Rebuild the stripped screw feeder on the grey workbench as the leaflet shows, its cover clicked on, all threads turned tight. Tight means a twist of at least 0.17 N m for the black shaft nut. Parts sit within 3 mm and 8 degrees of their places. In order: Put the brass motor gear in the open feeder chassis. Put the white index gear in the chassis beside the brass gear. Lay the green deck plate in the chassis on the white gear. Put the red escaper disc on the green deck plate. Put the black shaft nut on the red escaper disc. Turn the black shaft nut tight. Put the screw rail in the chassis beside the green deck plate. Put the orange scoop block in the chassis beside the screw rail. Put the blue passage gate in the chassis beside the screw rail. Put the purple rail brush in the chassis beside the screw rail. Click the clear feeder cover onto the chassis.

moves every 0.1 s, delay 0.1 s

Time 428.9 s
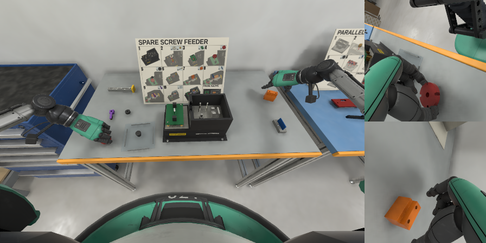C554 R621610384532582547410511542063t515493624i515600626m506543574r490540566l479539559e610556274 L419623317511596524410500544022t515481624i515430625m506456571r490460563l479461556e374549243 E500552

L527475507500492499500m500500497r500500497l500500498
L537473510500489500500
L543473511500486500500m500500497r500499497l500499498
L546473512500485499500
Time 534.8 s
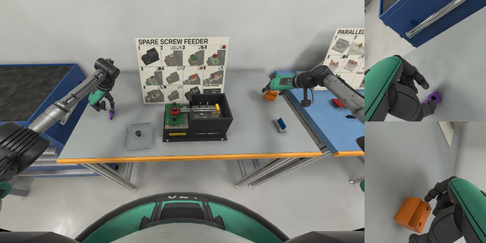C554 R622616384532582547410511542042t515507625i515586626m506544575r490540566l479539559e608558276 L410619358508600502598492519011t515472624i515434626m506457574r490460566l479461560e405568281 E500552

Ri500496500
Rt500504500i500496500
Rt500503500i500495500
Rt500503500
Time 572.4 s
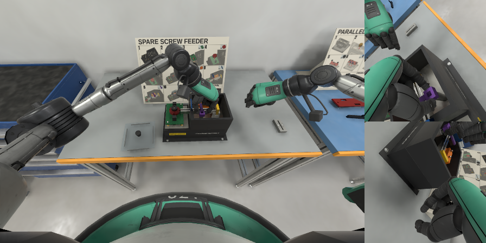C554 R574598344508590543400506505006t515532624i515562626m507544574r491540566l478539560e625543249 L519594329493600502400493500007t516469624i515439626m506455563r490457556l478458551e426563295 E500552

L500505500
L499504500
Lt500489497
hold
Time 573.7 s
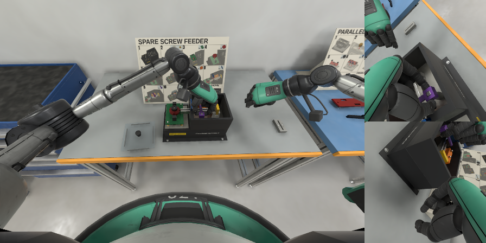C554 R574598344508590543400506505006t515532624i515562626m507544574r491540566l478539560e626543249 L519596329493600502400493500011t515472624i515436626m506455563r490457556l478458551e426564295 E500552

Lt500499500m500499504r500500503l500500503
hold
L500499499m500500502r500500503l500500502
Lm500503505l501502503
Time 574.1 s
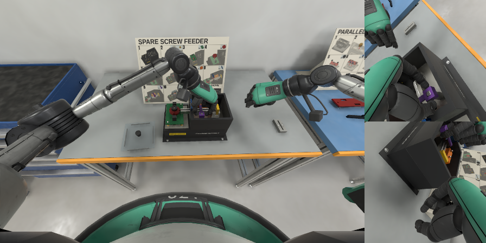C554 R574598344508590543400506505006t515532624i515562626m507544574r491540566l478539560e626543249 L519596329493600502400493500014t515472624i515433626m506454566r490457558l478458553e426564295 E500552

L500498500t500501500m500502504r500503504
L500494500m500500504r500502504
L500488500m500500502r499500503l500500502
L497483499503502498500m500500502r500500502l500500502
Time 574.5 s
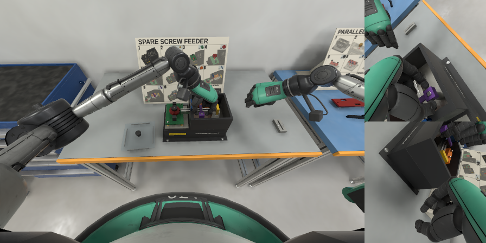C554 R574598344508590543400506505006t515532624i515562626m507544574r491540566l478539560e626543249 L519595329493600502400493500013t515473624i515433626m507457571r490460563l478460556e426563295 E500552

L492481498506503496500m500500502r500500502
L485484497509505494500m500500502l500500501
L481488496512507492500r500500502
L478490495514508491500l501500501
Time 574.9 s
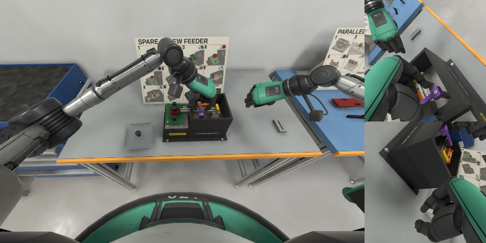C554 R574598344508590543400506505006t515532624i515562626m507544574r491540566l478539560e625543249 L516588329498599510400498504013t515473624i515433626m507457573r490460565l478460558e420562294 E500552

L476491495514508491500
L472492495514510493500
L468493495514511495500l500501501
L462494494513512498500
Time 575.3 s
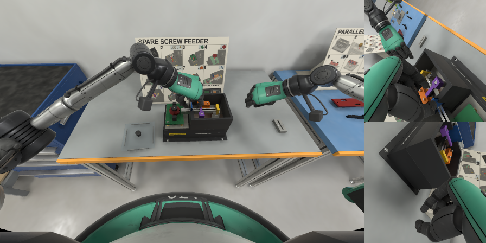C554 R574598344508590543400506505006t515532624i515562626m507544574r491540566l478539560e626543249 L507584328513594530402508517013t515473624i515433626m507457574r490459566l479460559e406564285 E500552

L456495494511513501500
L450498494509513506500
L447502494506513509500
L447510494503513511500
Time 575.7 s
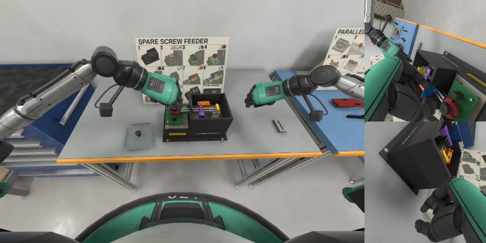C554 R574598344508590543400506505006t515532624i515562626m507544574r491540566l478539560e626543249 L489582326519588543407503536013t515473624i515433626m507457574r490460566l479461560e391560273 E500552

L449518494501513510500
L452528495499512507500
L456535497497512503500
L461542498495513499500
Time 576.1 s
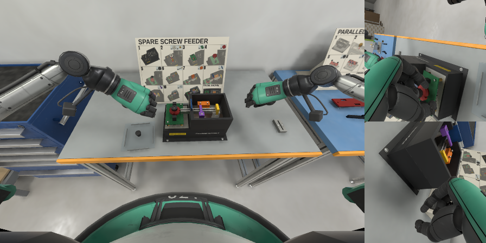C554 R574598344508590543400506505006t515532624i515562626m507544574r491540566l478539560e626543249 L466590323517589543416490554013t515473624i515433626m507457574r490460566l479461560e380554259 E500552

L467545498495513496500e496502488
L474544498496511496500e500505494
L481538499497508497500
L490529499498505498500
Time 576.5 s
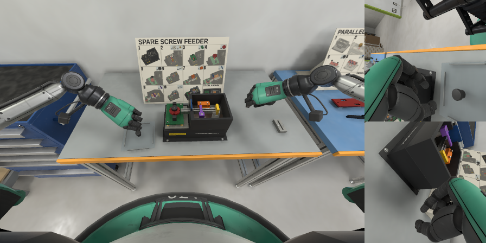C554 R574598344508590543400506505006t515532624i515562626m507544574r491540566l478539560e626543249 L454606322527590534425497567013t515473624i515433626m507457574r490460566l479461560e380555256 E500552

L496518500
hold
L500502499
hold
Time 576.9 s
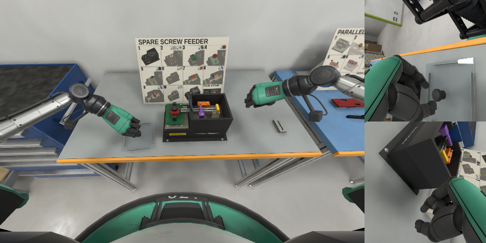C554 R574598344508590543400506505006t515532624i515562626m507544574r491540566l478539560e626543249 L451615322531590531429500570013t515473624i515433626m507457574r490460566l479461560e381558256 E500552

L500500500
L501500501t500503500i500497499
L503504502t500506500i500495499
L504508503i500495500
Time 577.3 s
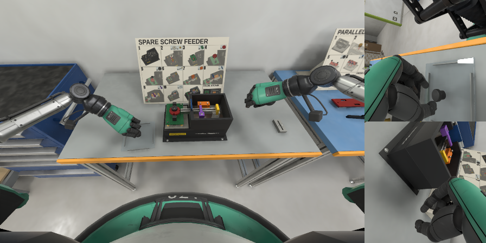C554 R574598344508590543400506505006t515532624i515562626m507544574r491540566l478539560e626543249 L452616322530590532428500570015t515474624i515432625m507457574r490460566l479461560e381558256 E500552

L503513503
L502516502
L501514500
L500509500
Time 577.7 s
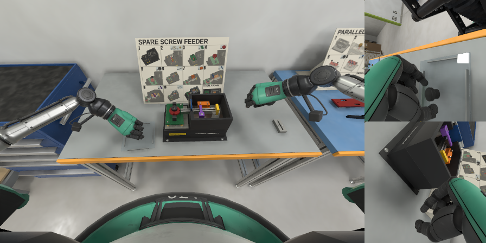C554 R574598344508590543400506505006t515532624i515562626m507544574r491540566l478539560e625543249 L453621323530590531428500570022t515479624i515427626m507457574r490460566l479461560e383561257 E500552

hold
L500502500
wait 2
L500500501t500497500i500503500
L500499501t500495500i500505500
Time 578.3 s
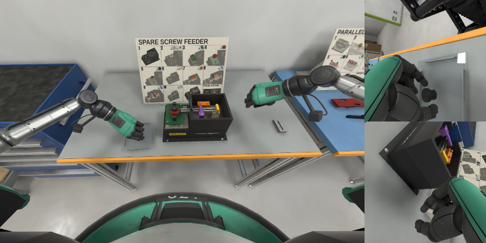C554 R574598344508590543400506505006t515532624i515562626m507544574r491540566l478539560e626543249 L453622323531590531428500570021t515479624i515428625m507457574r490460566l479461560e383562257 E500552

hold
L500499500t500496500i500505500
Lt500497500i500505500
Lt500497500i500505500
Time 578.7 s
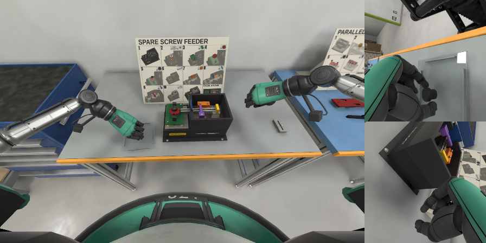C554 R574598344508590543400506505006t515532624i515562626m507544574r491540566l478539560e625543249 L453622323530590531428500570014t515474624i515433625m507457574r490460566l479461560e383562257 E500552

Lt500496500i500506500
L500499500t500501500i501506500
L500495500i501504500
L501489500500499500500t500496499i501504498r500500499l500500499
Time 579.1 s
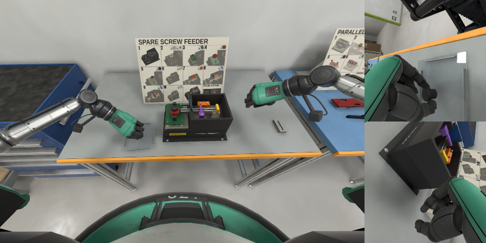C554 R574598344508590543400506505006t515532624i515562626m507544574r491540566l478539560e626543249 L453622323530590531428500570010t515473624i515438626m507457574r490460566l479461560e383561257 E500552

L505479501500497500500t501489497i501506497m500500498r500500497l500500498
L510469501500495500500t501485497i501509497m500500497l501500497
L517458502500491500500m500500497r500500497l501499497
L523452503500488500500t500490497i501510497m500500497r500500497
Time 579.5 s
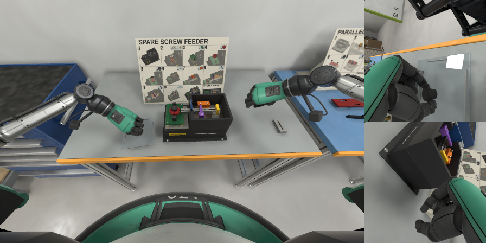C554 R574598344508590543400506505006t515532624i515562626m507544574r491540566l478539560e626543249 L455614323529590533426499567008t516471624i516439625m507457572r490460564l479461558e382559257 E500552

L527450504500485500500m500500497r500500497l501499498e498488508
L529452505500484499500t500491497m500500497r500500497l500500498
L531455506500483499500m500500497r500500497l500500498
L533459506500482499500
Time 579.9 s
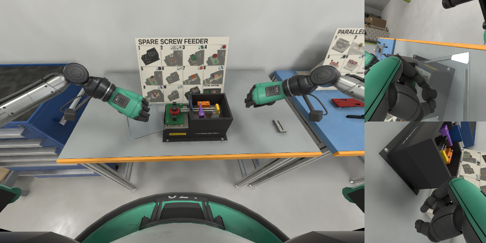C554 R574598344508590543400506505006t515532624i515562626m507544574r491540566l478539560e626543249 L465594325521590538414499551007t515470624i516439625m507456569r490460561l479460555e381555260 E500552

L535466505500481499500m500500497r500499497l500499498
L536473505500480499500
L536480506500480499500m500500497l500499498
L536486507501480500500m500499498r499499499
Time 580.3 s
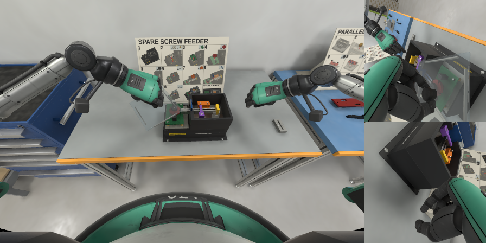C554 R574598344508590543400506505006t515532624i515562626m507544574r491540566l478539560e626543249 L479580328510590542403499526007t515470624i516439625m507456565r490459558l479459553e386555269 E500552

L536492507501480500500
L536495506500480499500
L535498506500480499500m500499499r500499499l500499499
L535501506501480500500
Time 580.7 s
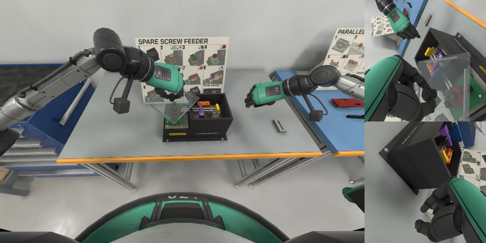C554 R574598344508590543400506505006t515532624i515562626m507544574r491540566l478539560e626543249 L494576331498590543400499497008t515470624i516439625m507455563r490458557l478459552e397558281 E500552

L536503507501480500500
L536504507500481500500
L535505507500481500500
L535506507501480500500
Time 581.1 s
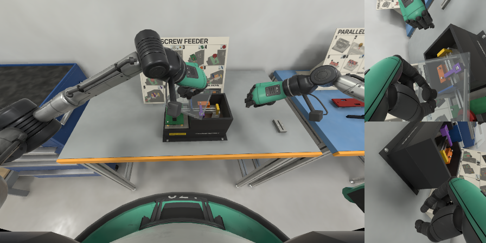C554 R574598344508590543400506505006t515532624i515562626m507544574r491540566l478539560e626543249 L508576334486590541405500469008t515470624i516439625m507455563r490457556l478458551e414560292 E500552

L535508507501480500500
L534510506500481500500
L528512505500484500500
L521513504500488501500
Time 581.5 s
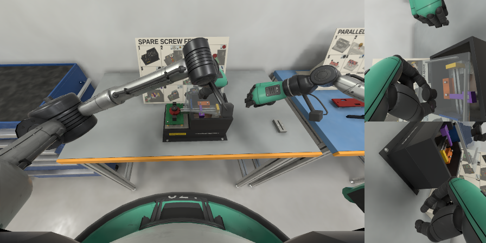C554 R574598344508590543400506505006t515532624i515562626m507544574r491540566l478539560e625543249 L524580337474590535419500442008t515470624i516439625m507455563r490457556l478458551e438561298 E500552

L511513503500493501500
L504511501
L500507500
hold
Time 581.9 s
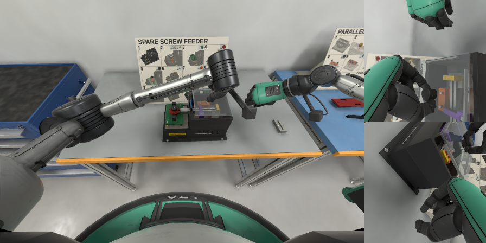C554 R574598344508590543400506505006t515532624i515562626m507544574r491540566l478539560e625543249 L528584338471590533424499435008t515470624i516439625m507455563r490457556l478458551e442562298 E500552

hold
hold
L499500501499500498500
L498501502497501496500
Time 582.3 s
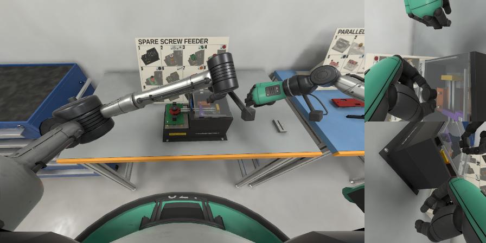C554 R574598344508590543400506505006t515532624i515562626m507544574r491540566l478539560e625543249 L528585338471590533424499435008t515470624i516439625m507455563r490457556l478458551e442563298 E500552

L497501503496501495500e491501499
L496501502496501495500
L498500501497501497500
hold
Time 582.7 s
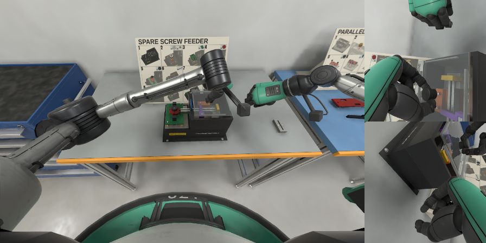C554 R574598344508590543400506505006t515532624i515562626m507544574r491540566l478539560e626543249 L527586338477593529424501436008t515470624i516439625m507455563r490457556l478458551e439563297 E500552

hold
L500500500
L500501500
L500502500
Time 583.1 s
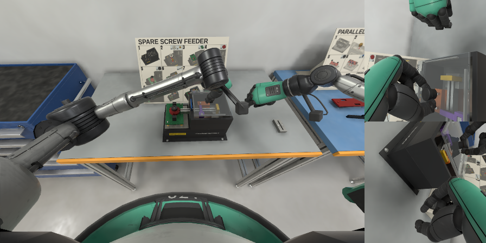C554 R574598344508590543400506505006t515532624i515562626m507544574r491540566l478539560e625543249 L527586338478593528423501436008t515470624i516439625m507455563r490457556l478458551e438564297 E500552

L500503500
L500504500
L500504500
L500504500
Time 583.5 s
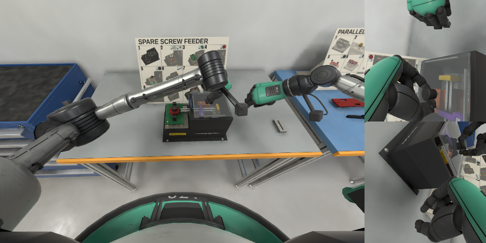C554 R574598344508590543400506505006t515532624i515562626m507544574r491540566l478539560e626543249 L527587339478593528423501436008t515470624i516439625m507455563r490457556l478458551e439564297 E500552

L499504500
L499504499
L500504499
L500503500
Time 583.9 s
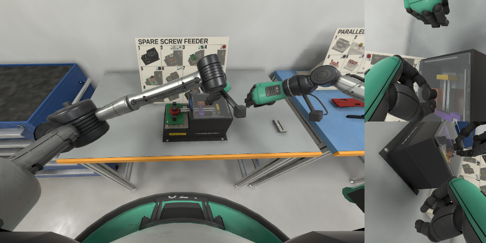C554 R574598344508590543400506505006t515532624i515562626m507544574r491540566l478539560e625543249 L527589339478593528423501436008t515470624i516440625m507455563r490457556l478458551e438565297 E500552

L500501500
hold
L500501500
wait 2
L500504500
L500507500
L500509500
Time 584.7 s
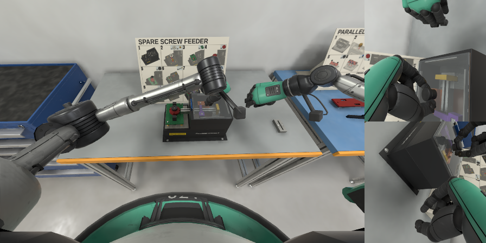C554 R574598344508590543400506505006t515532624i515562626m507544574r491540566l478539560e626543249 L528590339478593528423501436008t515470624i516440625m507455563r490457556l478458551e438565297 E500552

L500511500
L500512500t502490498
hold
L500512500
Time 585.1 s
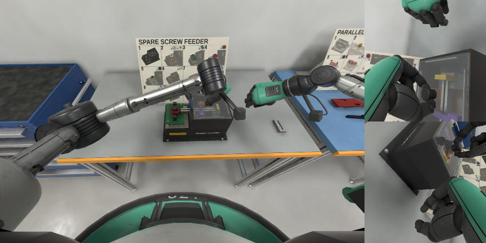C553 R574598344508590543400506505006t515532624i515562626m507544574r491540566l478539560e626543250 L528590339478593529423502436008t515470623i516440625m507455563r490457556l478458551e439566297 E500552

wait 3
L499513501
hold
hold
L500510501
L500507501
L500504500
L500502500
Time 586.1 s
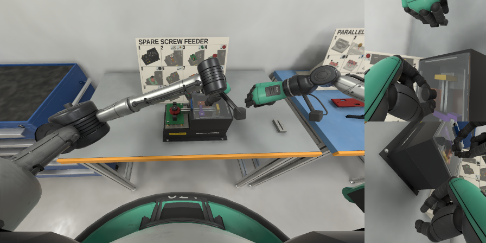C553 R574598344508590543400506505006t515532624i515562626m507544574r491540566l478539560e626543250 L528590339478593528423501436008t515470624i516440625m507455563r490457556l478458551e439566297 E500552

L500499500
L500497500
L500496500
hold
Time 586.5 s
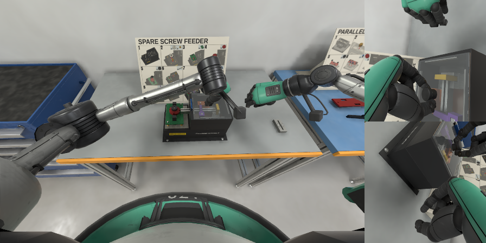C554 R574598344508590543400506505006t515532624i515562626m507544574r491540566l478539560e626543249 L527590338477593527423500436008t516470624i516439625m507455563r490457556l478458551e438565296 E500552

Lt500490498
hold
L500499499
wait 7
Lt499491497
Lt500495499i501505499
L500498500t501500500i500499500
L500497500t500501500
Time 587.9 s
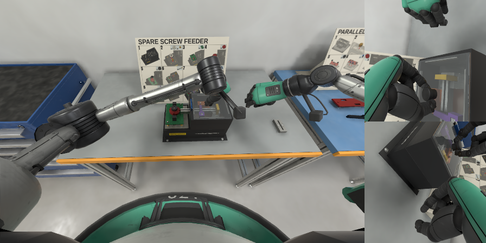C554 R574598344508590543400506505006t515532624i515562626m507544574r491540566l478539560e625543249 L527590338478593528423500436009t515470624i515439625m507455563r490457556l478458551e438566296 E500552

Lt500501500i500499500
Lt500502500i500498500
Lt500503500i500497500
Lt499509500i499490500m500500502r500502503l500501501
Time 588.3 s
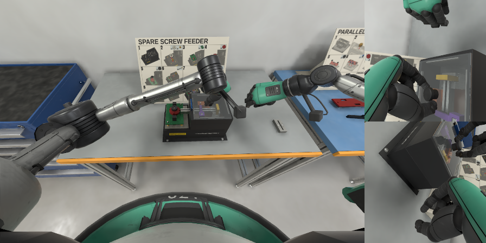C554 R574598344508590543400506505006t515532624i515562626m507544574r491540566l478539560e626543249 L527589339478593528423501436013t516473625i516436626m507455563r490457556l478458551e438565296 E500552

Lt499511500i499487500m500502507r500502506l501503503
Lt500508500i500490500m499502508r500502506l500501504
Lm499500506r500500503l500501503
Lm499500505r500500502l500500502
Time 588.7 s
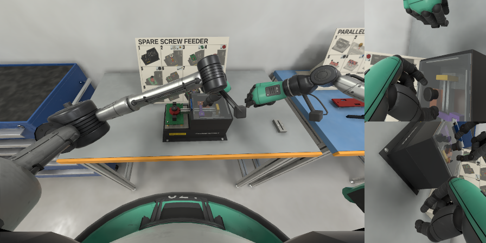C554 R574598344508590543400506505006t515532624i515562626m507544574r491540566l478539560e626543249 L528589339478593528423501436028t515483625i515424626m507456568r490460561l478460553e438565297 E500552

Lm500500504r500500502l501502503
Lr500501503l501502503
Lr500500502l501501503
Lr500500502
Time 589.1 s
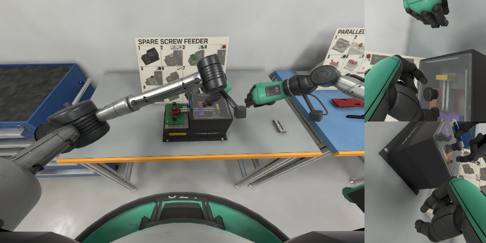C554 R574598344508590543400506505006t515532624i515562626m507544574r491540566l478539560e626543249 L527589339478593528423501436029t515484625i515423626m506456574r490460564l479462557e438565296 E500552

hold
Ll500499501
hold
L499497500
L498492500500500499500
L494489501502501496500
L488488502504503492500
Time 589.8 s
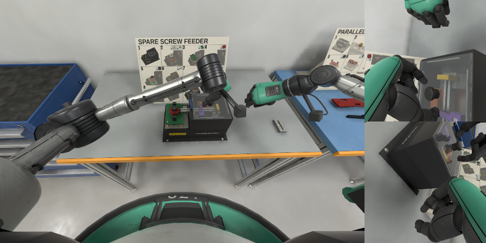C554 R574598344508590543400506505006t515532624i515562626m507544574r491540566l478539560e625543249 L527587339479594528423502436029t515484625i515423626m506456574r490460566l479461559e437565296 E500552

L482489503505504488500
L478491504505505485500
L473492506506506484500
L468491507507506484500
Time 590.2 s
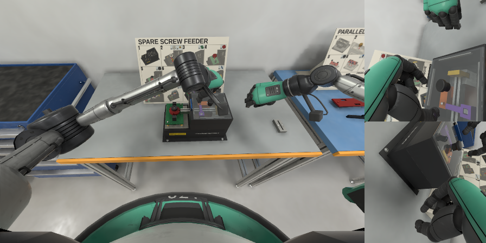C554 R574598344508590543400506505006t515532624i515562626m507544574r491540566l478539560e625543249 L521583340495594534421517441029t515484625i515423626m506456574r490460566l479461559e425568292 E500552

L461490509507505486500
L454489511506503490500
L450489513504501495500
L449491513503499499500
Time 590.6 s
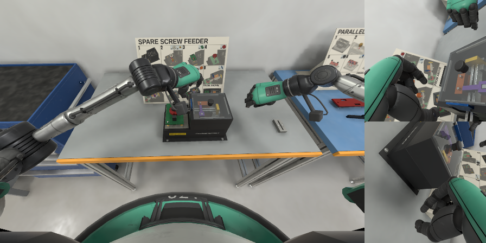C554 R574598344508590543400506505006t515532624i515562626m507544574r491540566l478539560e626543249 L506579344515589543423538449029t515484625i515423626m506456574r490460566l479461559e405569281 E500552

L449493514502498502500
L449495514501497504500e470476480
L449496515500496504500e474476481
L450498514500496504500e477478481
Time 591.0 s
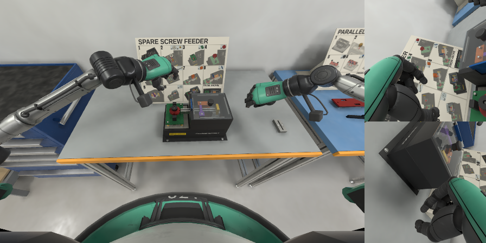C554 R574598344508590543400506505006t515532624i515562626m507544574r491540566l478539560e626543249 L485576350513588547424539448029t515484625i515423626m506456574r490460566l479461559e390560271 E500552

L457500512500497503500
L467500509
L480500506
L492500502499499500500
